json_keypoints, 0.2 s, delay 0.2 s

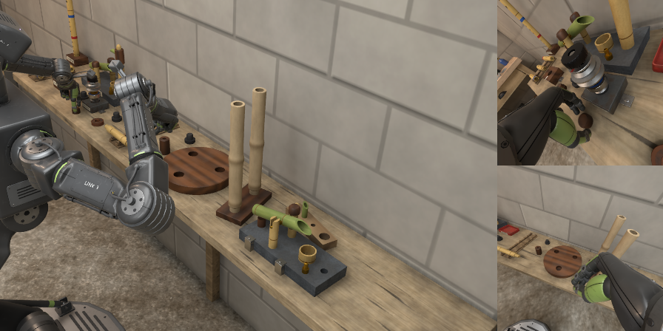R 330 -203 309, -1 42 -91, 100 0 -1, 0, tips 15 42 124, 24 50 125, 6 51 125, -10 41 60, -22 40 55. L 463 591 28, 0 -1 -100, -52 -85 0, 37, tips 15 -20 124, 23 -72 126, 6 -71 126, -9 -40 66, -21 -39 59. Base. Camera -307 -1266 971, 57 62 -53, 75 -66 4
{"right": {"points": [331.4, -253.4, 418.3, 320.1, -203.0, 309.5, 340.1, -203.1, 309.2], "thumb": [14.9, 42.2, 123.6], "index": [23.9, 50.1, 125.3], "middle": [6.3, 51.2, 124.9], "ring": [-10.1, 41.0, 60.3], "little": [-21.7, 39.7, 54.8]}, "left": {"points": [462.4, 592.1, 148.0, 447.7, 567.3, 28.2, 477.4, 615.6, 27.9], "thumb": [14.8, -19.8, 124.4], "index": [23.2, -71.7, 125.7], "middle": [6.0, -71.3, 125.6], "ring": [-9.5, -40.4, 65.9], "little": [-21.0, -38.7, 59.1]}, "base": [0.0, 0.0, 0.000]}

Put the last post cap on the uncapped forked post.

{"right": {"points": [331.4, -253.4, 418.2, 320.2, -202.9, 309.5, 340.2, -203.0, 309.2], "thumb": [15.7, 44.9, 122.7], "index": [23.8, 48.7, 125.1], "middle": [6.3, 50.1, 123.9], "ring": [-10.2, 41.0, 60.2], "little": [-21.4, 39.7, 55.0]}, "left": {"points": [462.2, 592.0, 136.5, 454.1, 578.4, 16.5, 470.8, 605.8, 16.6], "thumb": [14.9, -26.1, 124.4], "index": [23.2, -62.0, 125.7], "middle": [6.0, -61.7, 125.7], "ring": [-9.5, -40.5, 66.0], "little": [-20.9, -38.9, 58.3]}, "base": [0.0, -0.2, 0.000]}
